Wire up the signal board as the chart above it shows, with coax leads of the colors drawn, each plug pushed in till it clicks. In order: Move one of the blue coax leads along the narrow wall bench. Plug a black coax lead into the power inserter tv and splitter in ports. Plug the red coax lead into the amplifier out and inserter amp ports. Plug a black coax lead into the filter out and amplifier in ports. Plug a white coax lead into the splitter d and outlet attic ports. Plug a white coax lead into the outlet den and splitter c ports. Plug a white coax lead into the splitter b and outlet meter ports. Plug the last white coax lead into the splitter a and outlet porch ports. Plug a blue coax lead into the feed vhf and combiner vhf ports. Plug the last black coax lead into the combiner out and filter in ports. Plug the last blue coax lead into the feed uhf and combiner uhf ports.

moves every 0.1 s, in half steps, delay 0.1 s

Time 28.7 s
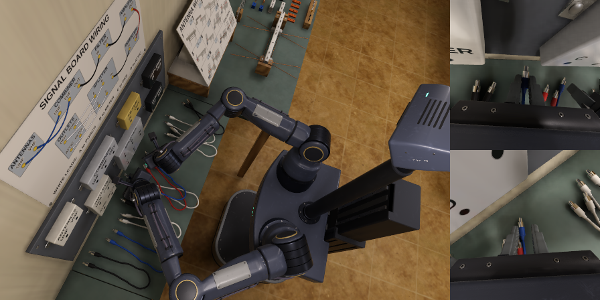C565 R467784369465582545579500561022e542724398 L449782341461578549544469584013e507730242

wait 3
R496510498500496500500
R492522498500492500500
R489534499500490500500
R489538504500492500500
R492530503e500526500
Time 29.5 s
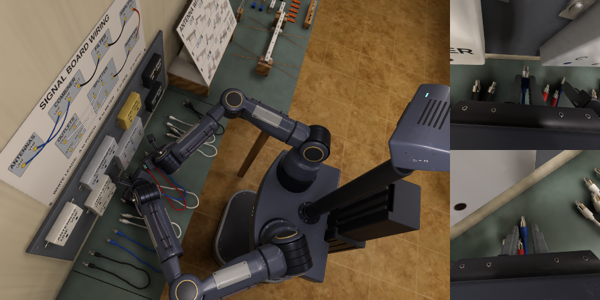C565 R465789369463582544576500565022e541726398 L449782341461578549544469584013e507730242

R496518503499498502500
R499508502
hold
hold
hold
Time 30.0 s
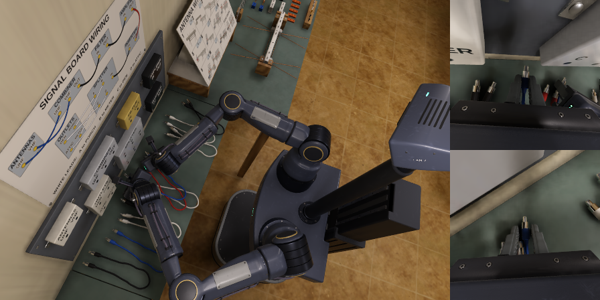C565 R463794370462582543575500566022e541730398 L449782341461578549544469584013e507729242

hold
hold
hold
hold
R504498502500500500478
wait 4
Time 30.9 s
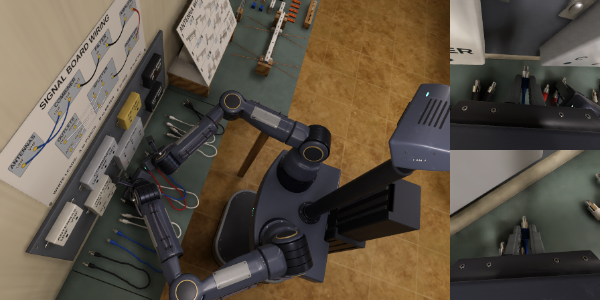C565 R464794370462582543575500566013e541730398 L449782341461578549544469584013e507729242

hold
R503492499 L503496499
R504478500500498500500 L504494500e499506502
R509458500 L506488501e499504502
R513442502500496500500 L506486501497498501500
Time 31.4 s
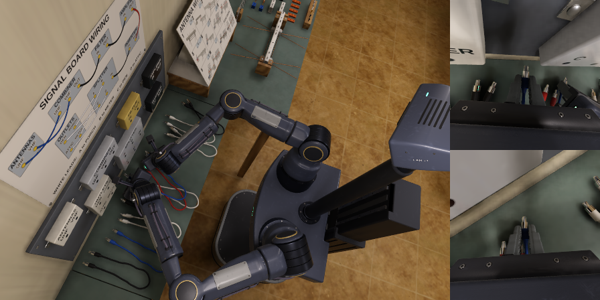C565 R464791370462582543574500567012e542729398 L450781341461578549544469584013e507730242

R513438502500496500500e509468513 L507482499
R513446502500496500500e506480510 L509482500
R513446502500496500500 L515470501497498501500
R517442502500494500500 L526454501495498502500
R530442501500488500500 L544448501492496503500
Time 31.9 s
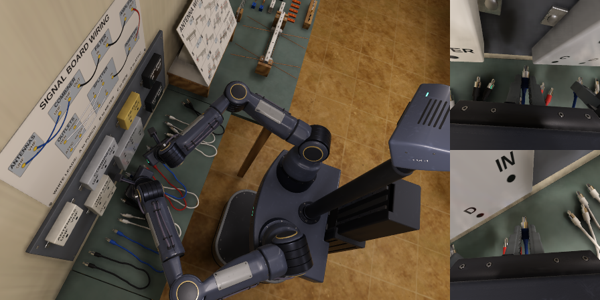C565 R467774370459582541571500570012e545719403 L453774341459579546543472586013e508724242

R547450503500482500500 L562452501488494506500
R560466504500478500500e537478551 L572466502486492506500e505450509
R569482504500474500500e543486558 L577482502484492506500e504460515
R575496505501472498500e547490558 L575496501484492506500e500468522
R582500504501468498500e555490562 L580500499484492506500e500466529
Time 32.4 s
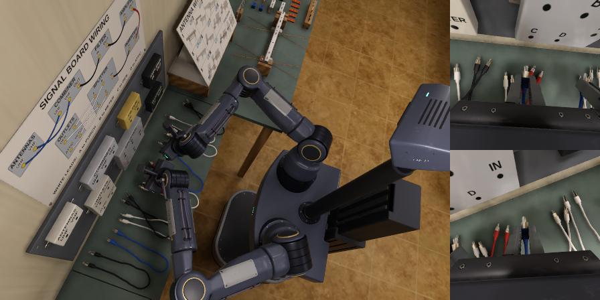C565 R481767370452582533557500582012e553713413 L469767341453581535538483591013e509713243

R584502505500470500500e558492559 L584502501484492506500e497470539
R578508504498472499500e555496551 L581506501484492506500e494478544
R570524503499478497500e545508544 L577522502487492505500
R564544502501482498500 L573544500489494504500
R555558502500488500500 L563558499492496503500
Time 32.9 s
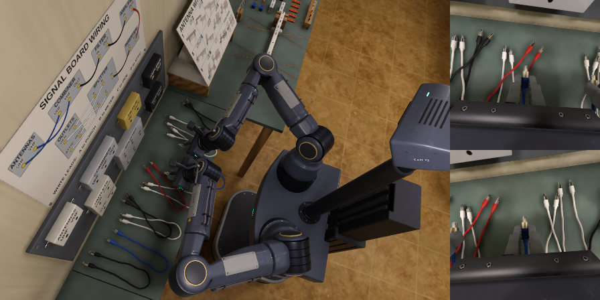C565 R501770372446582520535500594012e567711428 L490770341447582520532497595013e508707253

R541562502 L547560500
R527552500 L531550500
R518536500 L519538498
R512518499 L512520499
R505506498
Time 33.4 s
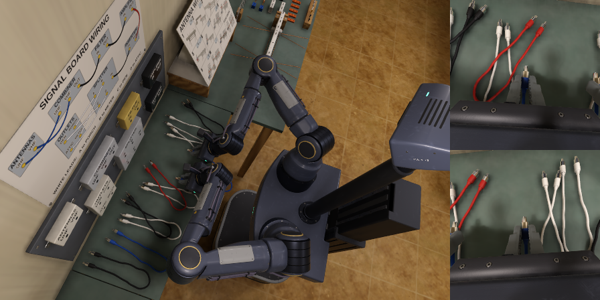C565 R509784372446582518531500595012e570718432 L499784342446582518531500595013e505713261

hold
hold
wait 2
L499500497
hold
hold
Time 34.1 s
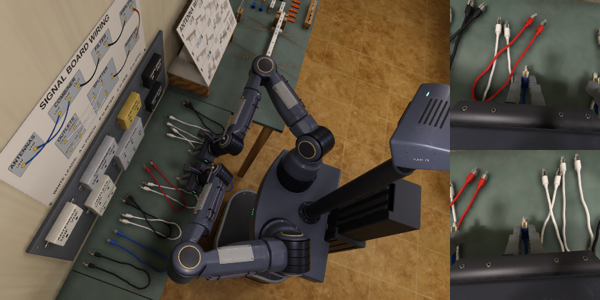C565 R509784372446582518532500595012e570718432 L499784341446582518531500595013e505713261

hold
R502512501 L503510499
R503524504e500524504 L504522502e495526506
R505536504 L505534504
R503540504 L503540504
R502532501 L504532502
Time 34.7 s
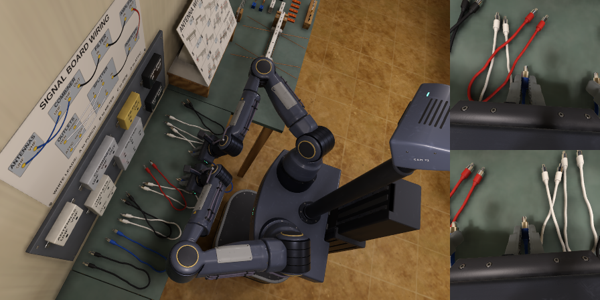C565 R509789373446582518532500595012e569722433 L499788342446582517531500595013e504717262

R503520499 L503520499
R503508499 L503508499
hold
hold
hold
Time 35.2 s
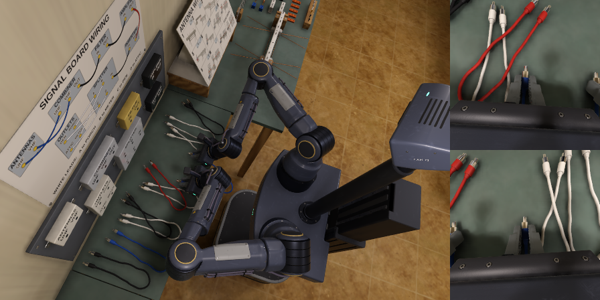C565 R509794373446582518532500595012e569725433 L499794342446582518531500595013e504720263

hold
R503498499500500500512 L501498498502500501512
hold
hold
hold
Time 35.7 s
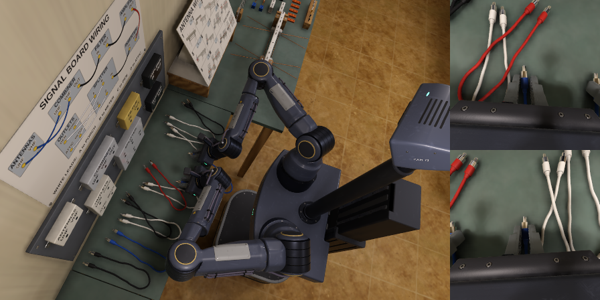C565 R510794373446582518532500595013e569725433 L499793342445582518531500595024e504720263

hold
hold
R501492498 L502492501
R501478498 L502478501
R502466501 L502466501500502500500
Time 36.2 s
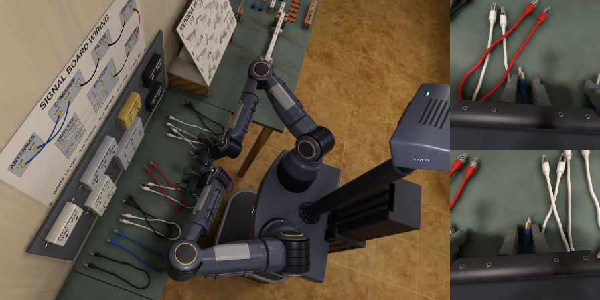C565 R510793373446582518532500595024e569725433 L499793342445582518531500595025e504720263

R502462505 L501462503
R500466518e520482510 L500464518500506500500
R501476538500502500500 L498472541503510499500
R502484561500504500500 L493476565503512499500e497504534
R501486580500506500500 L491476584503516499500
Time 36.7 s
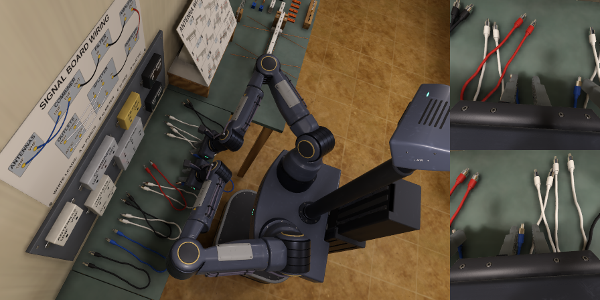C565 R510784381446582519533500594024e577718437 L498784350447582523537498593025e504715266

R499488590500506500500 L487476596505518498500
R498488597500506500500e573486528 L484476601505520498500
R495490598500506500500e570492525 L479474603505522498500
R492490594499506502500 L476474601506524496500
R492492591501508503500 L473476602508526497500
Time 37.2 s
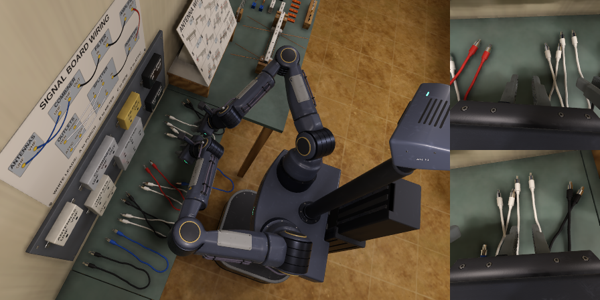C565 R508782404447582521538500593024e592714443 L494778375454582533552495585025e505716278

R489492583502508501500 L474478601508528497500e506522556
R486496571500508500500 L474478601506528496500e509528560
R484498561500508500500 L475480603507528495500e513530564
R484500548500508500500 L479484603506528496500e521528572
R484502537502506501500 L482486598506526496500e527530577
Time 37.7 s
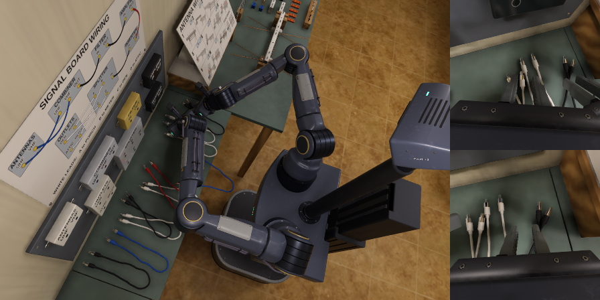C565 R504782425449582525545500589024e601713445 L486773405469582549573487567025e508722298

R488504530502506501500 L488488590506522496500e532526580
R491508524500506500500 L490492575504518497500e538520574
R494508517 L494494555503514499500e534516559
R495508511500502500500 L496496536503510499500
R497504505 L498498517503506499500
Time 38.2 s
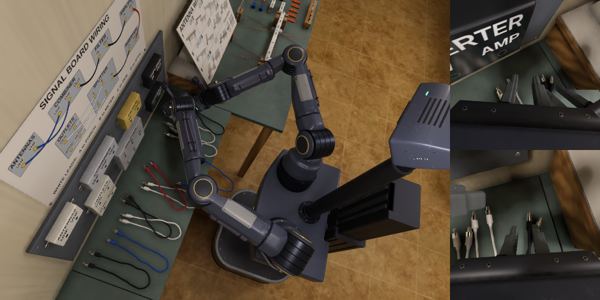C565 R502784431450582527548500588024e600715445 L484771423479581555582483555025e515726313

L500498504
R501498498 L503498499
hold
hold
hold
hold
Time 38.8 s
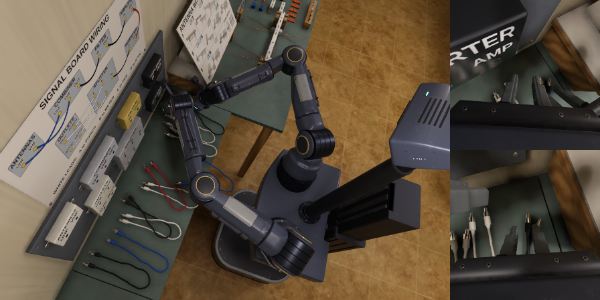C565 R501784432450582527548500588024e600715445 L483771425481581556582483554025e517727316

R500498496 L502498496
hold
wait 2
R491502505500502500497 L506504483500498500500
R481506511502506501500 L507512468500496500500
R471514519502508501500 L506522450500494500500
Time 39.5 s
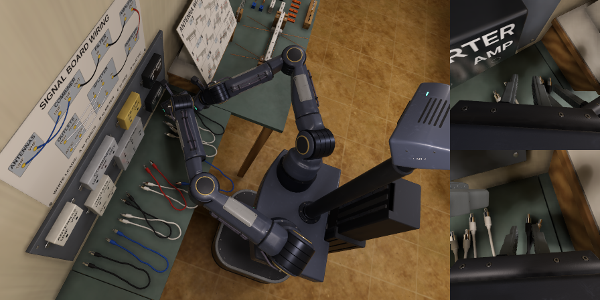C565 R500785433450582528549500587024e598716445 L484772422480581556582483555025e515727312

R468518525500508500500 L512528437500494500500e465510434
R475526519500506500500e477530498 L516532434500494500500
R489532508500504500500e485532499 L514528438500494500500
R506528496e493526501 L512522452500496500500
R519514485 L508512469500498500500
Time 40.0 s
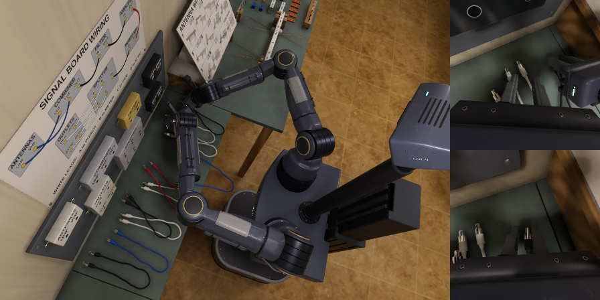C565 R494792437452582531554500584021e593723445 L487780407477580555579483559025e507729296

R523506484 L505506485
R519504489
R510498494 L501498498
hold
hold
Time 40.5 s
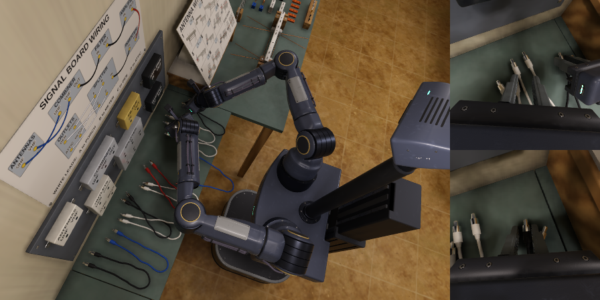C565 R498794434452582531554500584021e595723445 L488781405476581554578483560025e507729295

hold
hold
R501498498502502501479 L501498498500500500497
hold
R501498498500500500500
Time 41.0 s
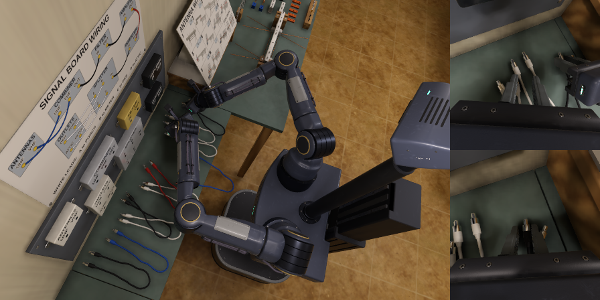C565 R498794435452582531555500584021e595723445 L487781405476581554578483560025e507729295

R501498498
hold
hold
R501496498
R502484496
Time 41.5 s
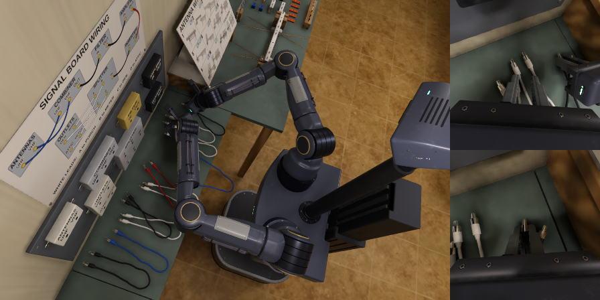C565 R498794435452582531555500584013e595723445 L487781405476581554578483560022e507729295

R504470497
R514458494
R528456489
R549466481e538476505
R568478475
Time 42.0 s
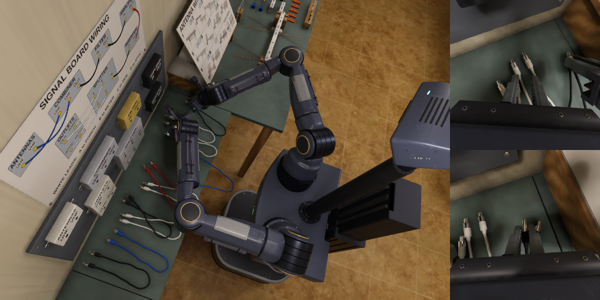C565 R502785433452582531554500584013e598717445 L487781405476581554578483560022e507729295

R580486472
R583488471
R575492478500502500500 L502498496
R558492490497506501500e547488500
R539494506496512505500e539504503
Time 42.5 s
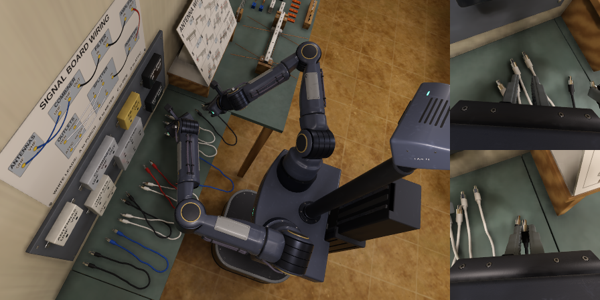C565 R522782427452582532556501583013e615709446 L488781405476581554578483560022e507729295

R525498521495518506500e531508504 L502498501
R519498534494522508500 L507498508500498500500
R518498542493526510500 L514500518
R516496545492528512500 L524498534498496504500
R516498545489528513500 L531498546497496505500
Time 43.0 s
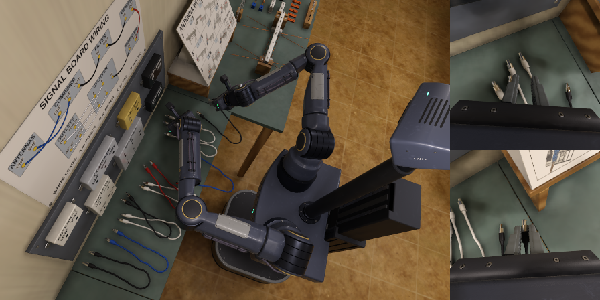C565 R528782437452580537572511569013e623711447 L490781409475581553578484561022e508728299

R518498546489528513500 L543496558495494506500e534492572
R516498545492528512500 L547496565494490508500e545498586
R516496545492528512500 L551496569493488510500
R517496544492528512500 L548498565490486511500
R517498539493526510500 L537502556490488511500
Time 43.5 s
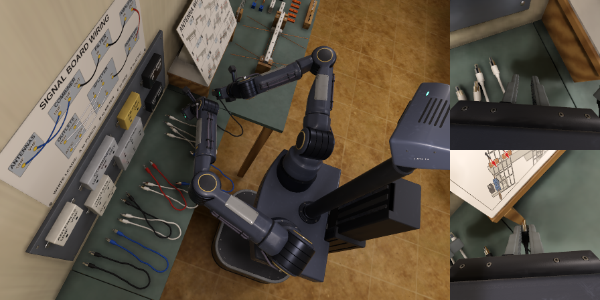C565 R532782449454578542585525547013e631714447 L502781427464582545573494568022e522726322

R512498530494522508500 L527508544494490508500
R507496521495516506500 L515512529497494505500
R506496514498510504500 L506512514498496504500
R505498504499504502500e506510501 L503506504
hold
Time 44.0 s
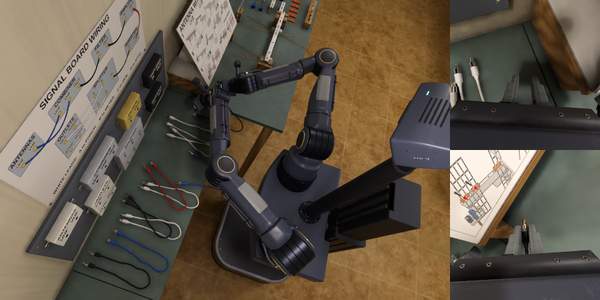C565 R534782455456578545589531535013e634716447 L506784434459582539569500573022e532727333

hold
hold
R501498498499496502500 L510496489500496500500
R501498498497494505500 L519494478500492500500
R501498498495490511500 L530492466500484500500e488486488
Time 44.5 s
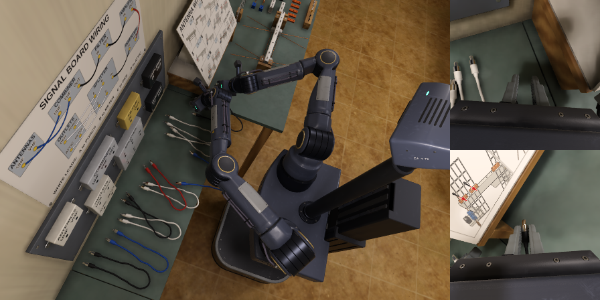C565 R534782455454578543588532536013e634717447 L507784433458582539568500574022e531727332

R499498497494486513500 L536490457500478500500e490488493
R499496497494484513500 L536490462500472500500
R499496497493484514500 L530492466500468500500
R501498498493486514500 L522498473500466500500
R502498496494488513500 L515500483500466500500
